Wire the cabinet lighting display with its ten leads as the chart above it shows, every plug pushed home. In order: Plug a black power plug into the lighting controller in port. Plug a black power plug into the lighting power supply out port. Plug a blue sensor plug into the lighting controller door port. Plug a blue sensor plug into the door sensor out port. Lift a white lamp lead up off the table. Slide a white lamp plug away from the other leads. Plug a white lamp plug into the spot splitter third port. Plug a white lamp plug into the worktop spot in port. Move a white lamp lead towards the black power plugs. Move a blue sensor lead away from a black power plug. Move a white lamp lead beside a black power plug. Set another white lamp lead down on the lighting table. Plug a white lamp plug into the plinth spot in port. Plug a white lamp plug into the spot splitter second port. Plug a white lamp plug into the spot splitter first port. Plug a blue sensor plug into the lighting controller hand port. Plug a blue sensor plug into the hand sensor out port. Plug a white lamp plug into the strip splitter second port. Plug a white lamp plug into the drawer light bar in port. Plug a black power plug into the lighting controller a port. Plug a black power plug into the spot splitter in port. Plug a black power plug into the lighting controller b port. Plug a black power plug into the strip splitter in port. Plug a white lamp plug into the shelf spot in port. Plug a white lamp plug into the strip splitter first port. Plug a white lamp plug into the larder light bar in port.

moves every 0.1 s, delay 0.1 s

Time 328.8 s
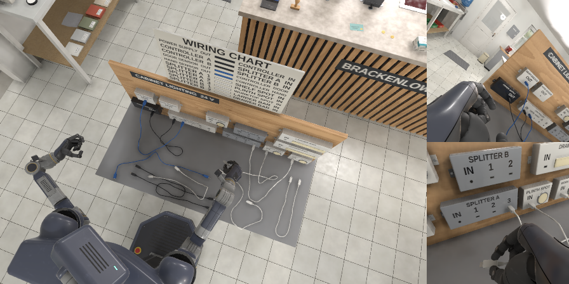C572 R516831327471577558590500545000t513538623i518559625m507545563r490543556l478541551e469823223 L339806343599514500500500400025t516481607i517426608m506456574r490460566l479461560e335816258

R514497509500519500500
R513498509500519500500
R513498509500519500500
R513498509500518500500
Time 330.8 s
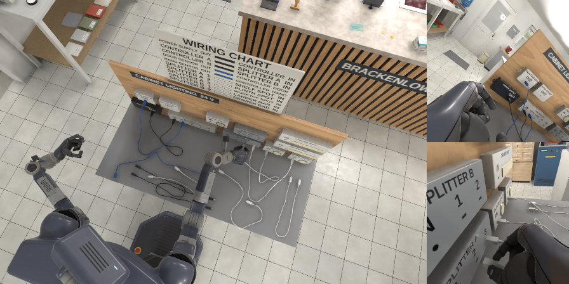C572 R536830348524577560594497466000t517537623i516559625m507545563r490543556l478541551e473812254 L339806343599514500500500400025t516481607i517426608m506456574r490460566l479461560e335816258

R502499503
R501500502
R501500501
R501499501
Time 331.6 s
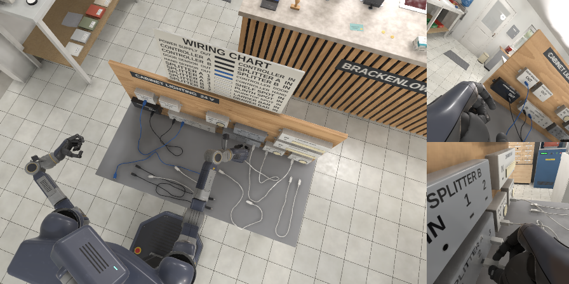C572 R537830350525577559594497465000t515537623i516559625m507545563r490543556l478541551e473810257 L339806343599514500500500400025t516481607i517426608m506456574r490460566l479461560e335816258

R500500502
hold
hold
R500500503500500500500
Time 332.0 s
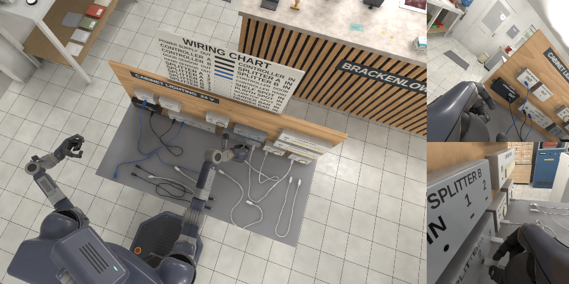C572 R537830350525577559593497464000t514537623i516559625m507545563r490543556l478541551e473810257 L339806343599514500500500400025t516481607i517426608m506456574r490460566l479461560e335816258

R500500505499501500500
R500500506
R499500507500501500500
Ri505476489
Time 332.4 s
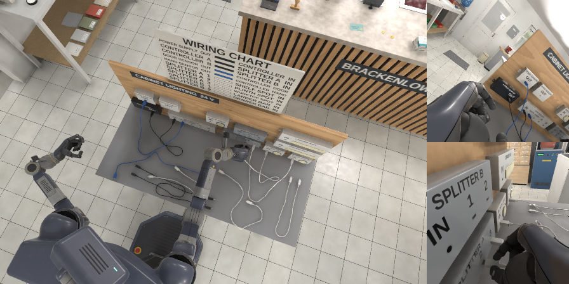C572 R537830350527578557592496462000t512538622i516560625m507545563r490543556l478541551e474808259 L339806343599514500500500400025t516481607i517426608m506456574r490460566l479461560e335816258

R499500506t506521491
hold
hold
R499500501501500503500
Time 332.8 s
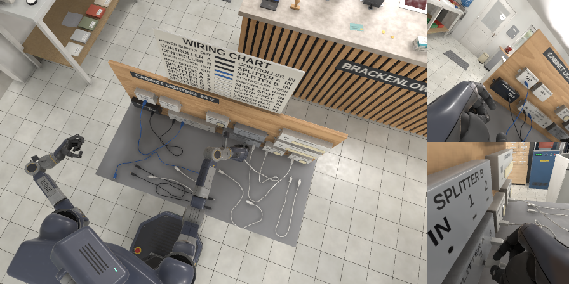C572 R537830350527578557592496462000t512539622i516560625m507545563r490543556l478541551e474808259 L339806343599514500500500400025t516481607i517426608m506456574r490460566l479461560e335816258

R498499498502501505500
R498500498501500504500
R499500498
R500498499
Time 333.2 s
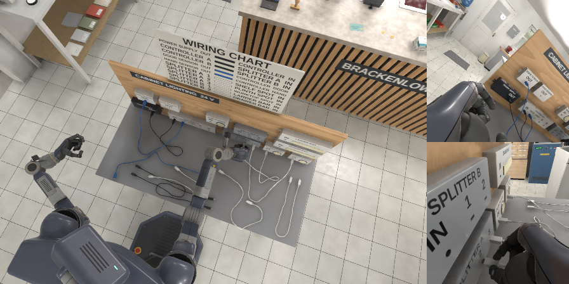C572 R536830350523578557592501461000t515538623i516560625m507545563r490543556l478541551e473809259 L339806344599514500500500400025t516481607i517426608m506456574r490460566l479461560e335816258

R500498501
R500501502500501500500
R500503503
R500500503501501500500
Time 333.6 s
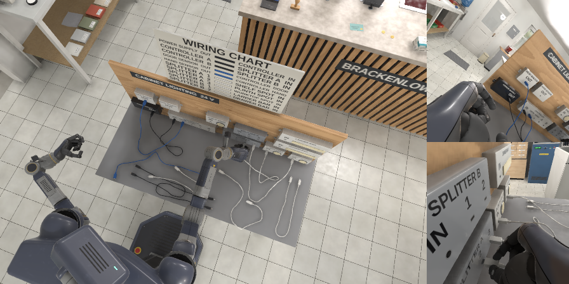C572 R536830350524579557592501460000t515538623i516560625m507545563r490543556l478541551e473808259 L339806343599514500500500400025t516481607i517426608m506456574r490460566l479461560e335816258

R500497504
R500500504500501500500
R500503505
R500502505
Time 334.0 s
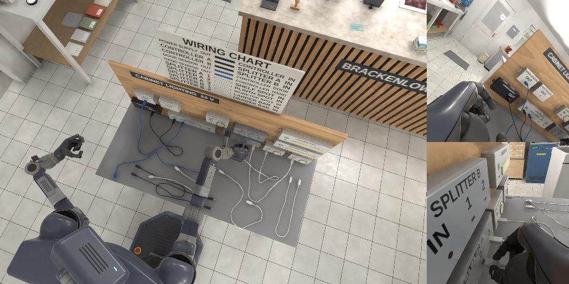C572 R536830350525579556591501458000t514538623i516560625m507545563r490543556l478541551e473807261 L339806343599514500500500400025t516481607i517426608m506456574r490460566l479461560e335816258

R500500506501500500500
hold
hold
hold
R500498505500499501500t506524489i506472486
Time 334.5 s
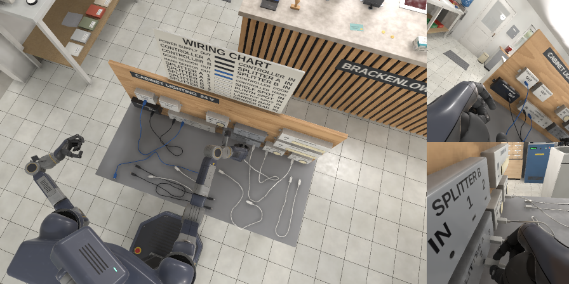C572 R536830351526579556590501457000t513538623i516560625m507545563r490543556l478541551e473807261 L339806343599514500500500400025t516481607i517426608m506456574r490460566l479461560e335816258

R500497506500498501500t506525489i506471486
R500500506
R500503506
R500502507500500500500
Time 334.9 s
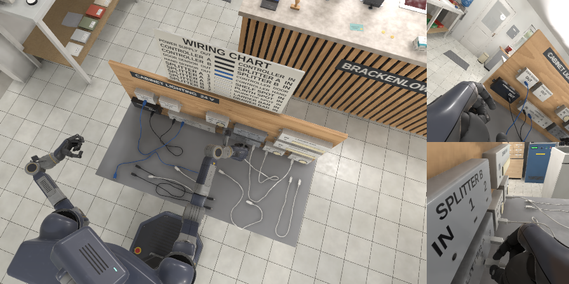C572 R536830351525579556591501458000t514539623i516560625m507545563r490543556l478541551e474806261 L339806343599514500500500400025t516481607i517426608m506456574r490460566l479461560e335816258

R500499507
R500500507
R500503507
R500502507
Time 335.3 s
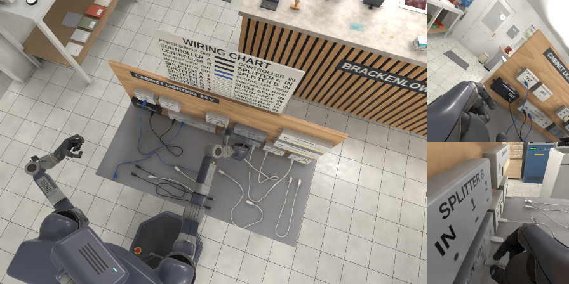C572 R537830351526580555590501457000t513539623i516560625m507545563r490543556l478541551e474805262 L339806343599514500500500400025t516481607i517426608m506456574r490460566l479461560e335816258

R500501507
hold
R499500506
hold
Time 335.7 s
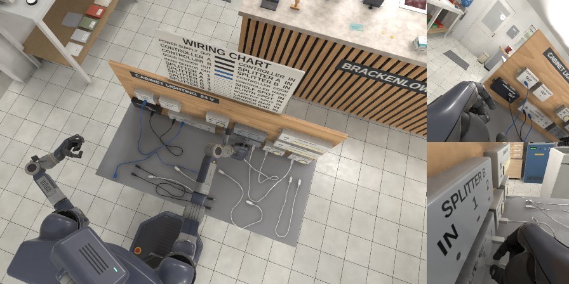C572 R537830352526580555590501457000t513539623i516560625m507545563r490543556l478541551e474805263 L339806343599514500500500400025t516481607i517426608m506456574r490460566l479461560e335816258

hold
R501500503
R503500500t504519492i504477490
R503500498t501507498i501492498
R502500497t499500500i499501500
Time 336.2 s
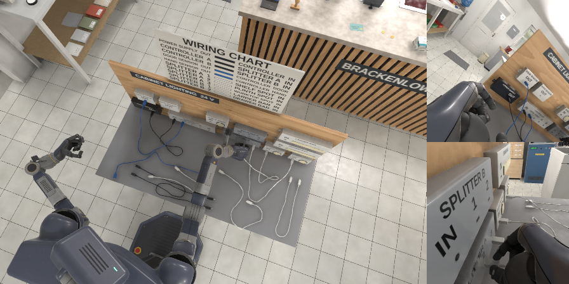C572 R537830351525580555591501458000t514538623i520560625m507545563r490543556l478541551e474806262 L339806343599514500500500400025t516481607i517426608m506456574r490460566l479461560e335816258

Rt499498500i496503500
R501499496t500501499i498500499
R498493488t501500500i499501500
R495487479501499500500t501493500i499506500m500500501r500500501l500500501
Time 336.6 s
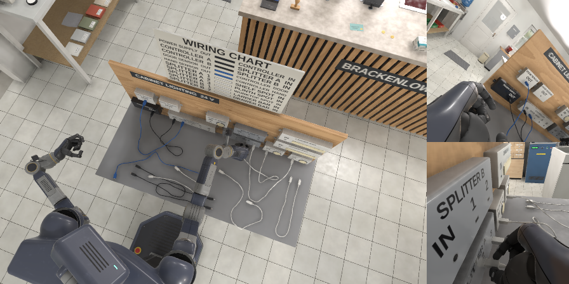C572 R537830351525579556591501458002t513536623i516562625m507545563r490543556l478541551e473808260 L339807344599514500500500400025t516481607i517426608m506456574r490460566l479461560e335816258

R494487475501494500500t501487501i499510501m500499505r500500503
R493490475500488500500t501488501i500507500m500499504r500499503l501498505
R493494478500484500500t501493501i500503500m500498508r500498507l500499503
R493497481500482500500m499500506r500499504l501497504
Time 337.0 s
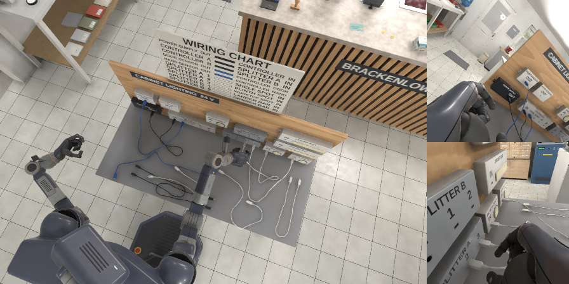C572 R534825341518579559595501470017t514525624i515570625m507544567r490542559l478540554e471815249 L339806343599514500500500400025t516481607i517426608m506456574r490460566l479461560e335816258

R492500483501482500500m499500506r500500504l501498503
R490502483501482500500m500500502r500500502
R489503483501481500500m500500502
R489504485501481500500r500500502l500500501
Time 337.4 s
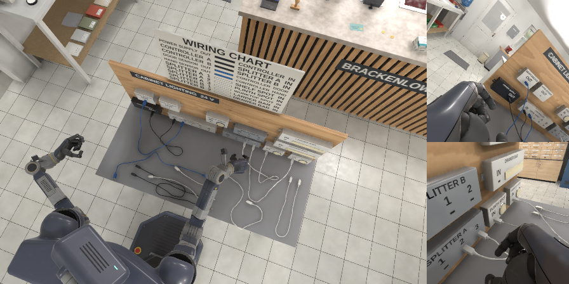C572 R529825333501578562600501497018t515523624i515570625m506543573r490541564l479538558e471820236 L339806343599514500500500400025t516481607i517426608m506456574r490460566l479461560e335816258

R489505486501482500500r500500502l500501501
R489506486500481500500
R489506486500481500500r500499501l500501501
R489506487501482500500
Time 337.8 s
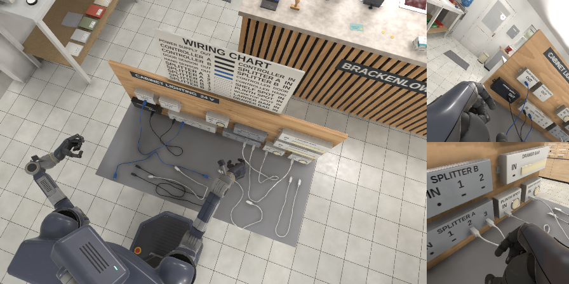C572 R523827328483578560597501526018t515523624i515570625m506543574r490541566l479539559e470823227 L339806343599514500500500400025t516481607i517426608m506456574r490460566l479461560e335816258

R488507487501482500500
R488508487501481500500
R488507488501481500500
R488507489500481500500
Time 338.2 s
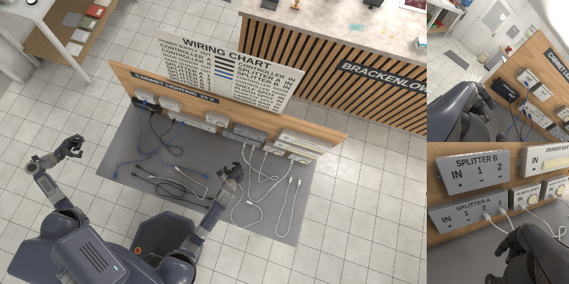C572 R517831322468577554586500551018t515523624i515570625m506543574r490540566l479539559e469824222 L339806343599514500500500400025t516481607i517426608m506456574r490460566l479461560e335816258

R489509489500481500500
R489511489501481501500
R490513490501481501500
R493514492500482500500
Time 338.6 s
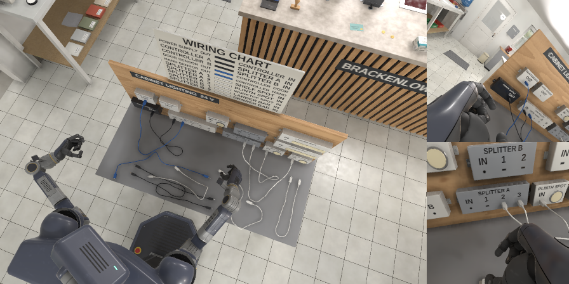C572 R511835317453577543568500574018t515523624i515570625m506543574r490540566l479539559e469824221 L339806343599514500500500400025t516481607i517426608m506456574r490460566l479461560e335816258

R497516495500485500500
R499517498500489500500
R500511499500494500500
hold
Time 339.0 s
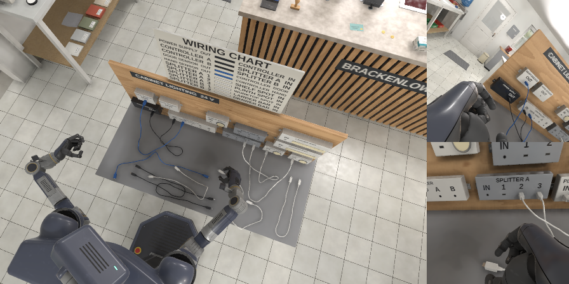C572 R509842316445577533552500586018t515523624i515570625m506543574r490540566l479539559e471823224 L339806343599514500500500400025t516481607i517426608m506456574r490460566l479461560e335816258

hold
hold
R501503504
R501506509t501502500i500498500
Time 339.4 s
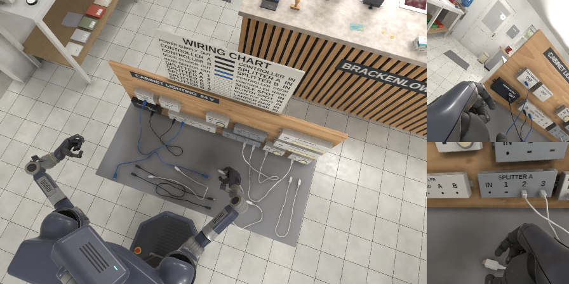C572 R509843316445577533551500586018t515523624i515570625m506543574r490540566l479539559e472823224 L339806343599514500500500400025t516481607i517426608m506456574r490460566l479461560e335816258

R500509507t501506499i501495499r500500499
R500511501t500503500i500498500r499500500
R500510498t500504499i500497499
R501507498t501510498i501490498m500500498r500501498l500500498
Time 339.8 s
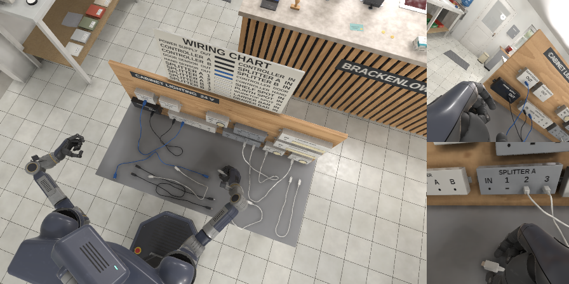C572 R509847318445577533551500586013t515527624i516568625m506543574r490540566l479539559e472823225 L339806343599514500500500400025t516481607i517426608m506456574r490460566l479461560e335816258

R501504499t500501500i499500500m500500501r500501500l500500501
Rt501508498i501493498m500500499r500500498l500500499
Rt501514496i502487496m500500497r500500497l501501498
Rt499499501i499500501m500501501r500500501l500500501
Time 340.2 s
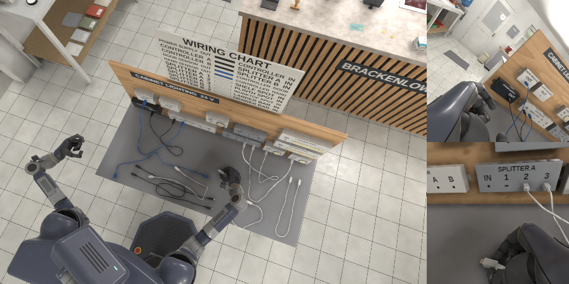C572 R509848318445577533551500586001t516536622i517560623m506543572r490540564l479539558e472823225 L339806343599514500500500400025t516481607i517426608m506456574r490460566l479461560e335816258

Rt499493502i499507502r500500502
Rt500502500i500498500m500500501r500500501l500500501
Rt500514495i502486495m500500497r500500497l501500497
Rt501522492i503478492l501500497
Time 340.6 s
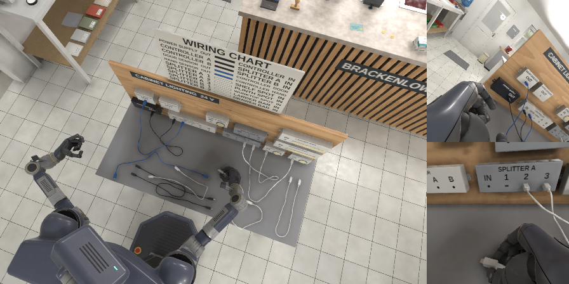C572 R509848318445577533551500586001t517536623i516560624m506543572r490540565l479539558e472823225 L339806343599514500500500400025t516481607i517426608m506456574r490460566l479461560e335816258

Rt500515495i502485495m500500497r500500497l501501497
Rt500508498i501493498m500500497r500500497l501501498
Rm500500497l501500498
Rt500509497i502491497m500500497r500500497l500500498
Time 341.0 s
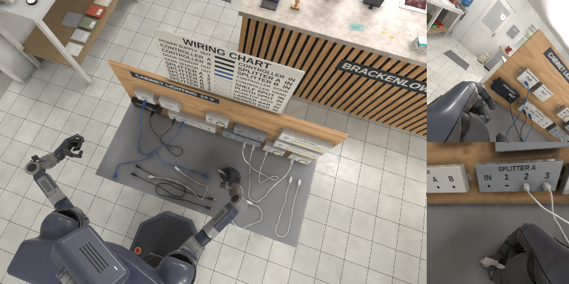C572 R509848318445577533551500586000t516536623i516560624m506544568r490540561l479540555e472823225 L339806343599514500500500400025t516481607i517426608m506456574r490460566l479461560e335816258

Rt500512496i502488496m500500497l500500498
Rt500514495i502486495m500500497r500501497l500500498
Rt501515494i502485494m500500497l500501498
Rt501519492i503482492
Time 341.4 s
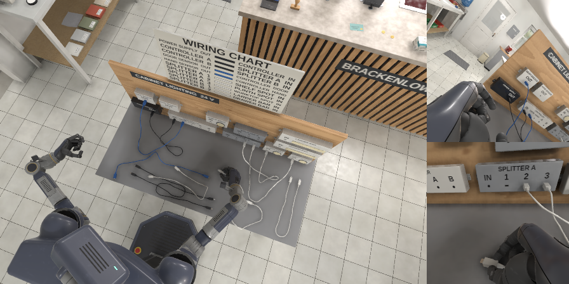C572 R509848318445577533551500586000t516537623i516559624m507544565r490541558l479540553e472823225 L339806343599514500500500400025t516481607i517426608m506456574r490460566l479461560e335816258

R500494499500501500500t502521491i504480491m500501498r500501498l500501499
R500485499500503500500t501522491i504479491l500501499
R499480499501508500500r499501499
R499480498501514500500t502521491r499502499
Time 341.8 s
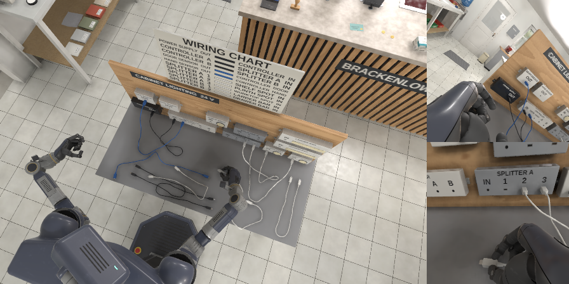C572 R509843319447577536556500583000t514538623i521559624m507545563r490542556l478542551e471823223 L339806343599514500500500400025t516481607i517426608m506456574r490460566l479461560e335816258

R499480497500518500500
R499480498500519500500t507520491i498479490
R502484503500519500500
R505487509500518501500t509520492i497479490
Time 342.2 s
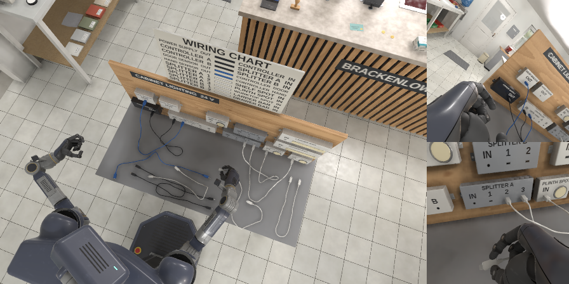C572 R510835319460577549577500564000t512540621i529556623m507545563r490543556l478542551e467824218 L339806343599514500500500400025t516481607i517426608m506456574r490460566l479461560e335816258

R506491513500518501500t511519492i492480490
R506493514500519500500t507517493i493483492
R506495514500519500500t506521491i503479490
R507495515501519500500t499523490
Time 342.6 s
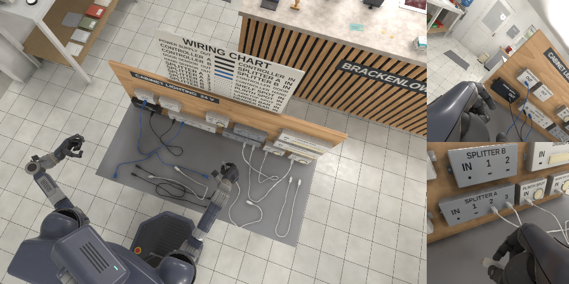C572 R513832326474577559592500540000t515537623i517559624m507545563r490543556l478542551e468824221 L339806343599514500500500400025t516481607i517426608m506456574r490460566l479461560e335816258

R507496515501519500500
R506497515500518500500t502521491i499481491
R507498516500518500500
R507498516500519500500
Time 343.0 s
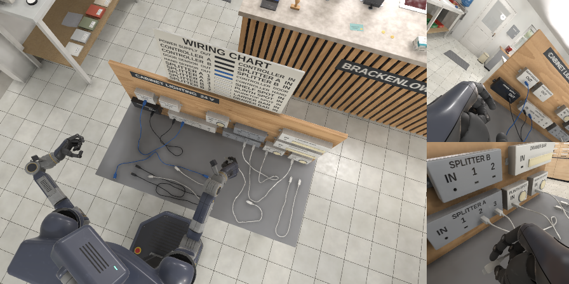C572 R516831333492577564599500513000t505542620i523556624m507545563r490543556l478542551e468823229 L339806343599514500500500400025t516481607i517426608m506456574r490460566l479461560e335816258

R507497516500519500500t512517494i497482492
R507497516500519500500
R506498516500519500500
R506499516500519500500t512519493i500480491
